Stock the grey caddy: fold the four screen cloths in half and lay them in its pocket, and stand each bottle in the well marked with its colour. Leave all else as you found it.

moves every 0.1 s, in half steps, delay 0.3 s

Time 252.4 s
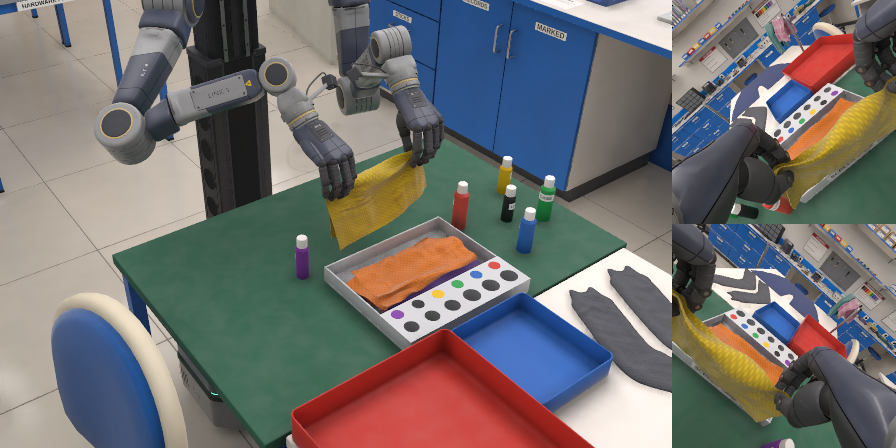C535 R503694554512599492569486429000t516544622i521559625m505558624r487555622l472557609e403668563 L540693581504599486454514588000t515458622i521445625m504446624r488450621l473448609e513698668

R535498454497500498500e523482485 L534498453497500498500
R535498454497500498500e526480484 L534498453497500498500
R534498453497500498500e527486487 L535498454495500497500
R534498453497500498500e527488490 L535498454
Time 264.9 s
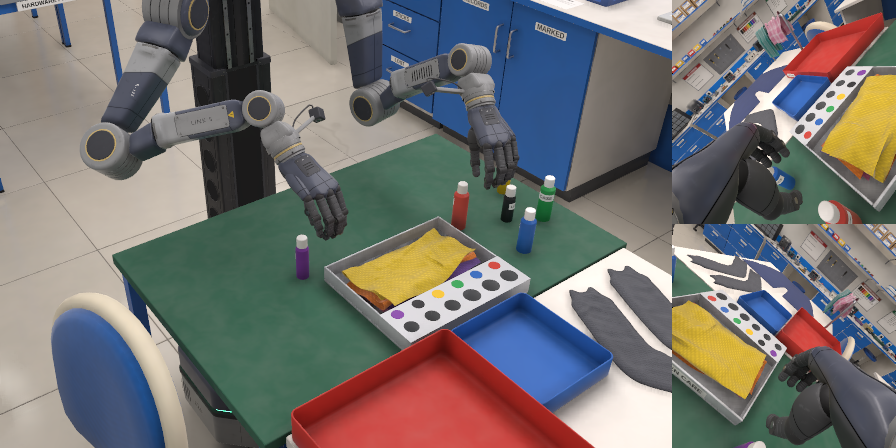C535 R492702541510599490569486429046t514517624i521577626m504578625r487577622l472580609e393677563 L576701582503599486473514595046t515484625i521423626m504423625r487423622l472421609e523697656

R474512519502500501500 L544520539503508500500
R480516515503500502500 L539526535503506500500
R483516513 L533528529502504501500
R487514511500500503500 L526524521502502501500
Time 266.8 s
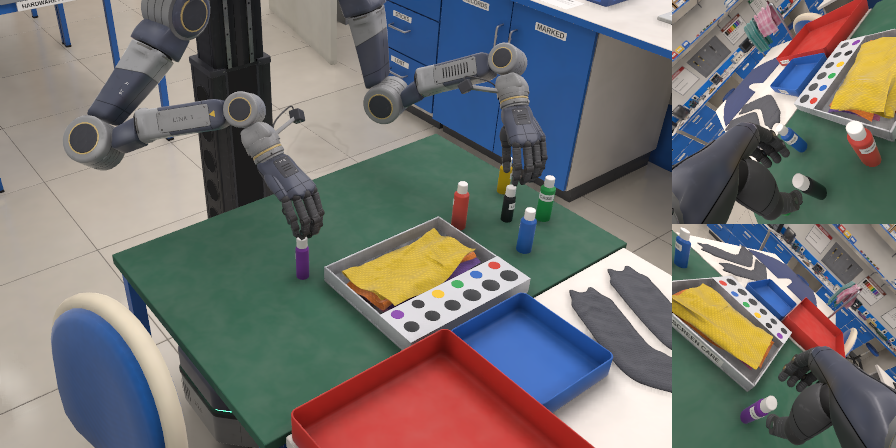C535 R483707547507599492570490429046t514517624i521577626m504578625r487577622l472580609e384677570 L593709595502599490482511598046t515484625i521423626m504423625r487423622l472421609e529696656

R499522502m500498500 L499524502t500493499i499503499m500502499
R499518502t500504500i500496500m500496500r500496500l500496500 L499522502t500496500i500504500m500504500r500504500l500503500
R499514502t500504500m501499500 L499518502t500497500i500502500m500501500l500503500
R499510502t500508499i500495499m501498500 L499510502t500494499i500504500m500502500
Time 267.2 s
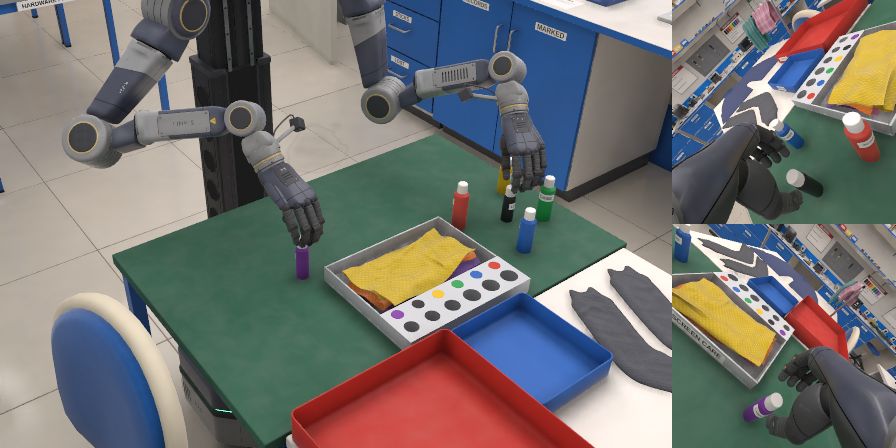C535 R483713546507599492570490429044t515518624i521576626m504578625r487577622l472579609e383677572 L593715595502599490482511598045t515483625i521423626m504423625r487423622l472421609e527696658

Rt500501500i500498500m500499500 L499504502t500499500i500501500m500501500
Rt500498500i500501500m500498500 Lt500502500m500502500
Ri500502500
Rt500503500i500495500m500496500r500495500l501496500 Lt500497500i500504500m500504500r500505500l501504500
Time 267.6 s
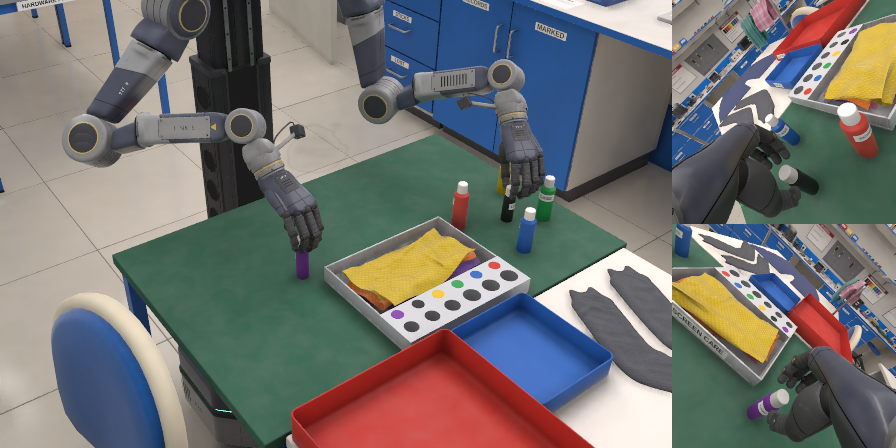C535 R483716546507599492570490429034t515524624i521571625m504575625r487573622l472576609e383678573 L593718596502599490482511598034t515476624i521428625m504426625r487427622l472425609e526697658

Rm500495500r500494500l501495500 Li500505500m500505500r500506500l501505500
Rm500495500r500494500l500495500 Li500505500m500505500r500506500l500505500
R499500502t500504500i500494500m500495500r500494499l500495500 Lt500496500i500505500m500505500r500506500l500505500
Ri500494500m500495500r500494500l500495500 Lt500496500i500505500m500505500r500506500l500505500
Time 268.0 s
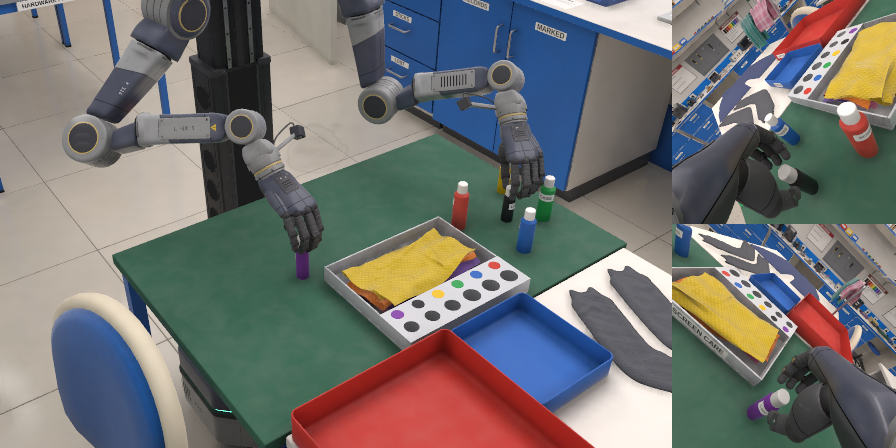C535 R483716546507599492570490429033t515523624i521570626m504572625r487571622l472574609e383678573 L593718596502599490482511598033t515477624i521429625m504429625r487429622l472427609e526697658

Rt500504500i500494500m500495500r500494500l500495500 Lt500496500i500505500m500505500r500506500l500505500
Rt500504500i500494500m500495500r500495500l500495500 Lt500496500i500505500m500505500r500506500l500505500
Rt500504500i500494500m500495500r500494500l500495500 Lt500496500i500505500m500505500r500506500l500505500
Rt500499500i500498500m500495500r500494500l500494500 Lt500496500i500506500m500505500r500506500l500505500
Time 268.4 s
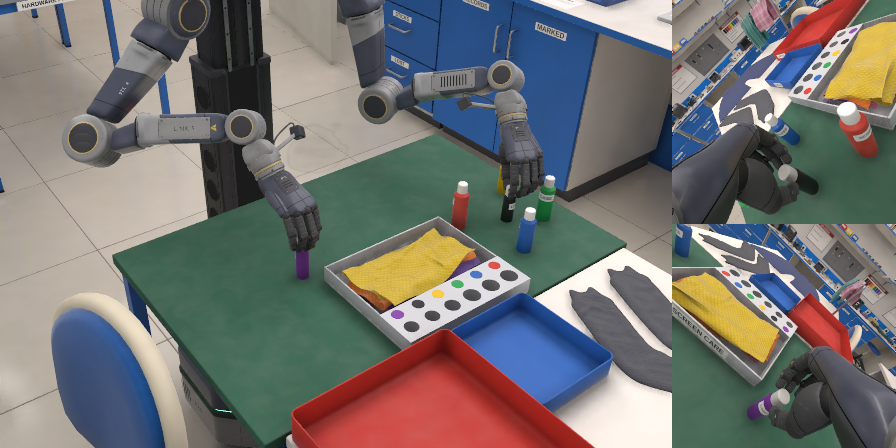C535 R483716546507599492570490429022t515527624i521563626m504565625r487563622l472567609e383678573 L593718596502599490482511598022t515472624i521436625m504435625r487437622l472433609e526697658

Rt500499500m500495500r500494500l500494500 Lt500501500i500500499m500505500r500506500l500505500
Rm500494500r500494500l500494500 Lt500496499i500503499m500500499r500502500l500505500
Rt500505499i499496499m500500499r500497500l500495500 Lt501490497i499504498m500500499
Rt501510498i499494498m500500499 Lt501489497
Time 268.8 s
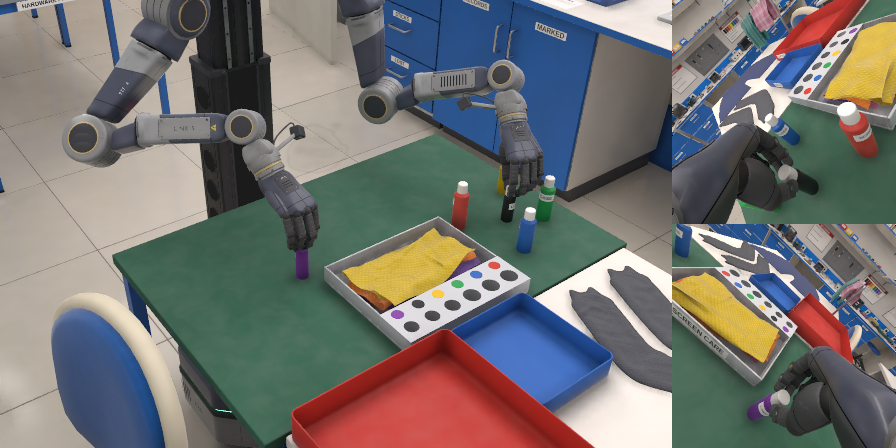C535 R483716546507599492570490429016t515528625i521559626m504559626r487556622l472560609e383678573 L593718596502599490482511598015t515470625i521440626m504441626r487444622l472440609e526697658

Rt501514497i499492498m500499499 Lt501491498i500505499
Rt501510498i500494498m500498499 Lm500503499
Rt501508498 Li500507498
Ri500493498
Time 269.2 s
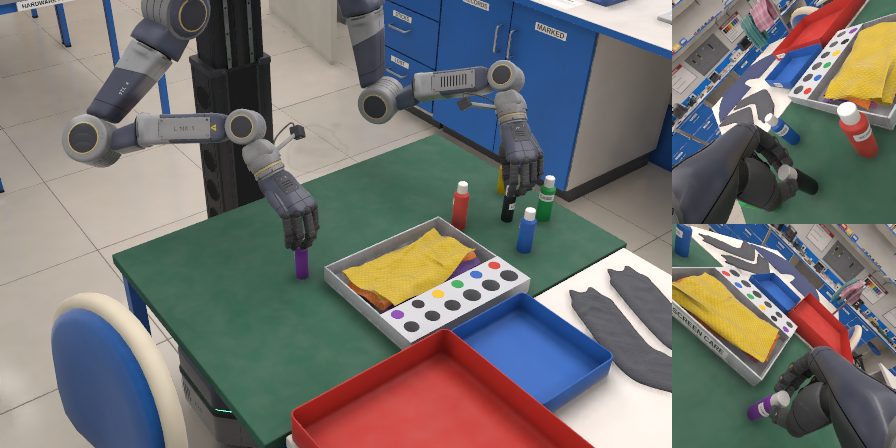C535 R483716546507599492570490429014t515529624i521558626m504559625r487552622l472555609e383678573 L593718596502599490482511598014t515469624i521439625m504440625r487446622l472444609e526697658

Lt500491498
hold
R499496502 L499496502t501490497
R499484502 L499484502
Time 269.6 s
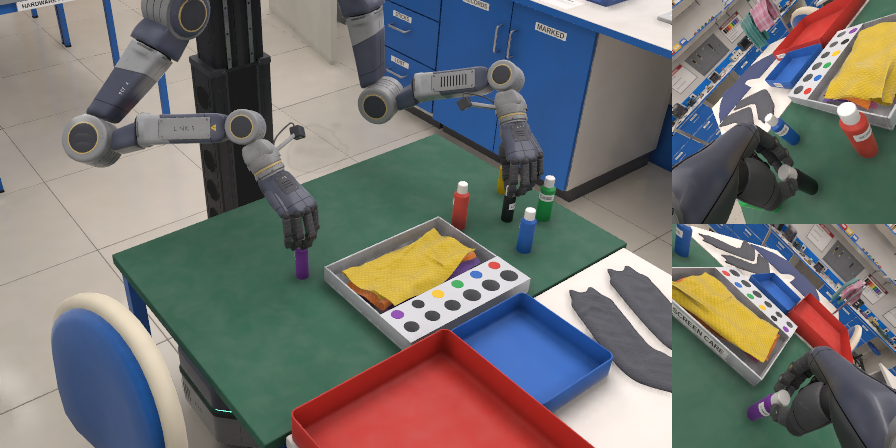C535 R483716546507599492570490429014t515530624i521558626m504559625r487552622l472554609e383678573 L593718596502599490482511598014t515469624i521440626m504440625r487446622l472444609e526697658

R500470503 L500468500
R503454500 L498454499
R507446493 L495444494502500501500t501490497
R520448480 L488444482502498501500
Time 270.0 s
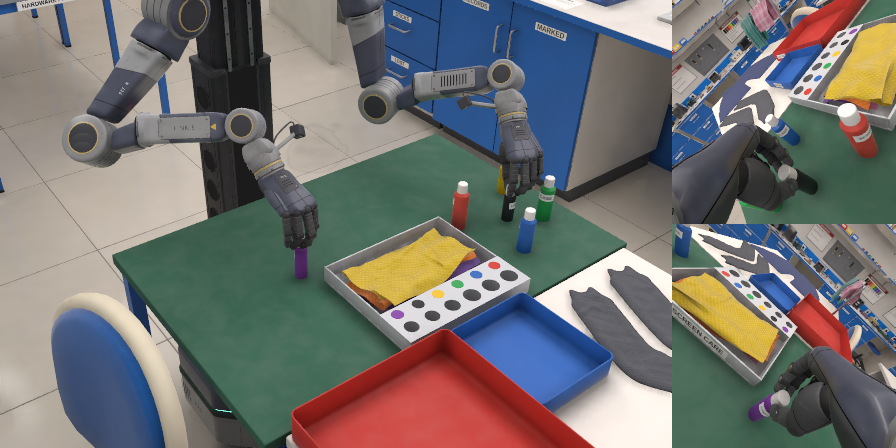C535 R483713546507599492570490429014t515529624i521558626m504559625r487552622l472554609e383678572 L593716596502599490482511598014t515469624i522440626m504440625r487446622l472444609e527696658

R532458466500500503500e545486444 L482452470i499507498
R538474461 L478472465500496500500t501489497m500503499
R541488460 L480488466
R542496461 L481494469499496502500
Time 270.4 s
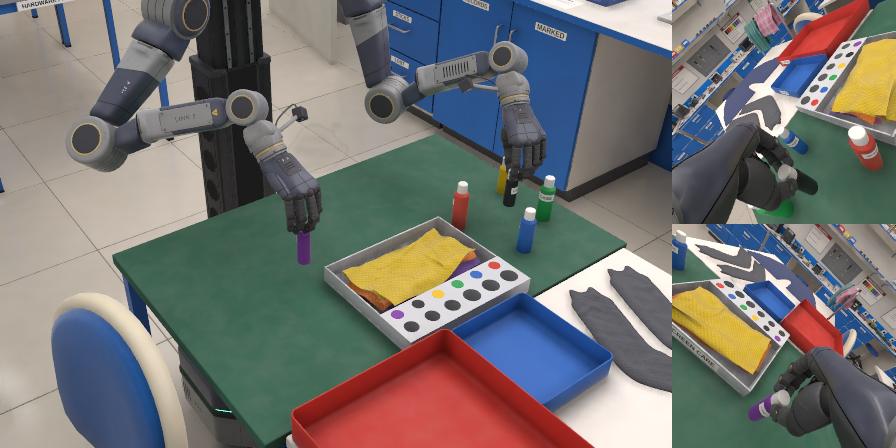C535 R488702542506600493570491429014t515529624i521558626m504559625r487552622l472554609e390676564 L591703592502599490481510598014t515468624i521440626m504440625r487446622l472444609e531695654

R544496463 L479494470500496500500
R546496459 L479496470500496500500
R547498458e543480467 L479496470500496500500
R550498457e543478467 L479496468500496500500
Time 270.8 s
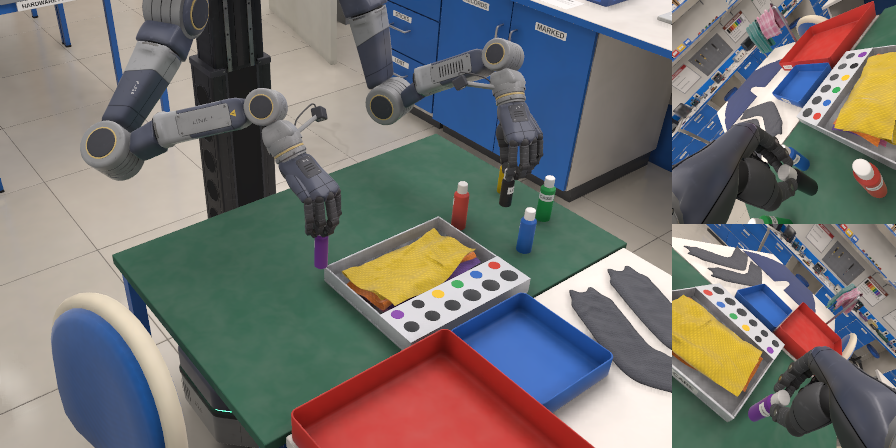C535 R496701534506600493570491429014t515529624i521558626m504559625r487552622l472554609e400673556 L587702585502600490478510597014t515468624i521440626m504440625r487446622l472444609e530694652

R550498457t500510497i499493497e545478471 L479496468498496499500
R550498457t501511497i499492497m500497499 L477498466498496499500
R547498458t501512497 L476498465500496500500
R546498459 L477498464500496500500
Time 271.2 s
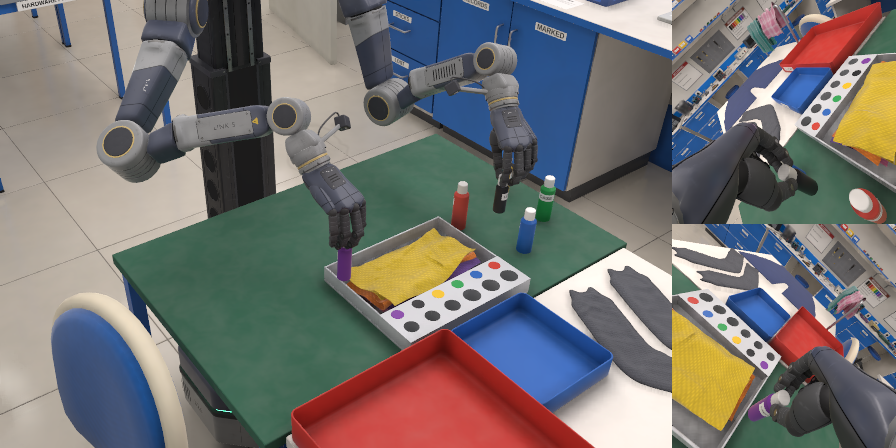C535 R507700524506600493570491429014t515529624i521558626m504559625r487552622l472554609e410669549 L583701577502600491475510596014t515468624i521440626m504440625r487446622l472444609e529694650

R546496459 L475498463500496500500
R544498463e545478485 L475498460500494500500
R540500465e541478487 L475498455
R537504465e540482492 L474500450498496499500
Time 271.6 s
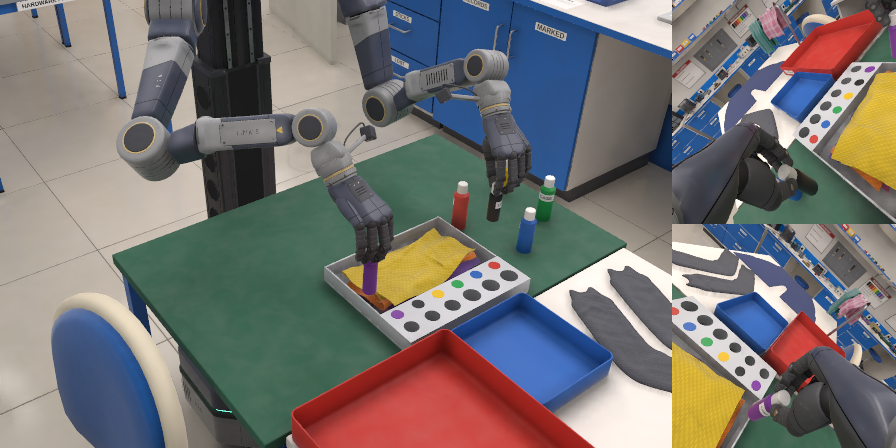C535 R518700514505600493570491429013t515530624i521558626m504559626r487552622l472554609e420665545 L578701569503600491472510595014t515468624i521440626m504440625r487446622l472444609e528694648

R534510466e540486496 L474500447498494499500
R531512471t501510497e536490498 L476502451500494500500
R526512477t502511497e532492500 L478500455500496500500
R519510484t501509498 L483500466
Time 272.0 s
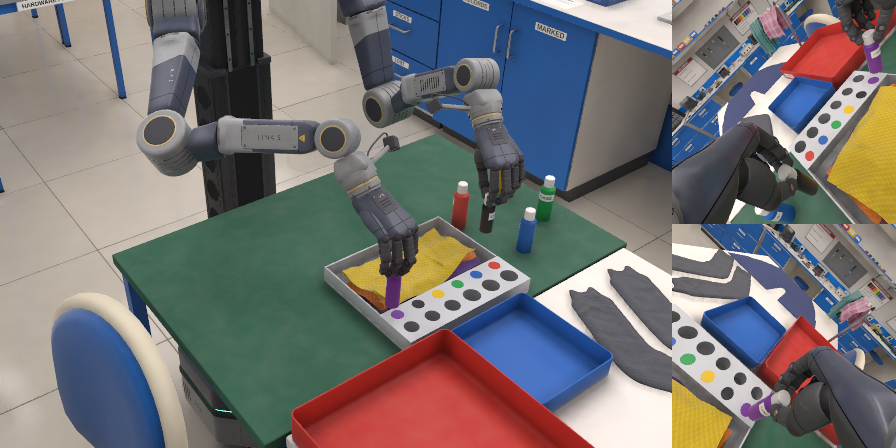C535 R527701506505600493570491429013t515530624i521558626m504559626r487552622l472554609e429660543 L572701558503600491468510594014t515468624i521440626m504440625r487446622l472444609e528692643

R511506488t501508498i499494498 L489498477498498499500
L493500490
hold
hold
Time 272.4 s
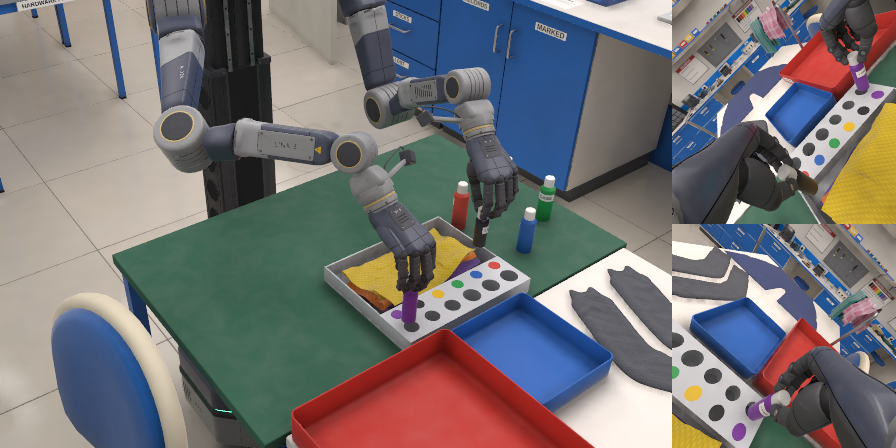C535 R533704501506600493570491429014t515530624i521558626m504559626r487552622l472554609e435659543 L568702549503600491466509593014t515468624i521440626m504440625r487446622l472444609e529690639

R500498503
hold
R499498502
hold
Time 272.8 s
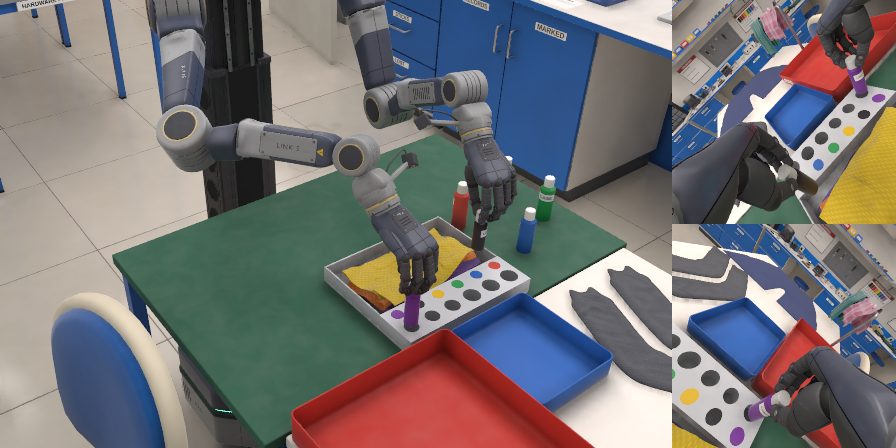C535 R533705500506600493570491429014t515529624i521558626m504559625r487552622l472554609e435659543 L568702548504599491465510593014t515468624i521440626m504440625r487446622l472444609e528690639

L499498504m501504498
hold
L500498503
hold
hold
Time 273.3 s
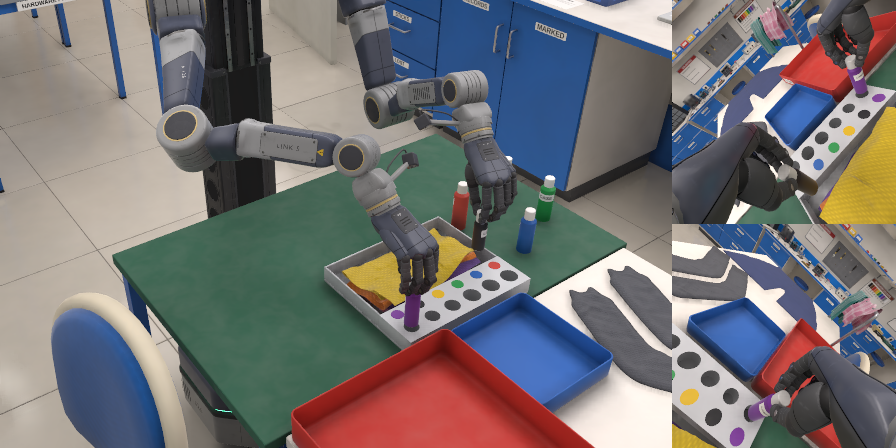C535 R533705500506600493570491429014t515529624i521558626m504559625r487552622l472554609e435659543 L568702548504599491465510593013t515468624i521440626m504440625r487446622l472444609e528690639

hold
R500500503501500498500
R502500504503500500500
R500502503
R499502502
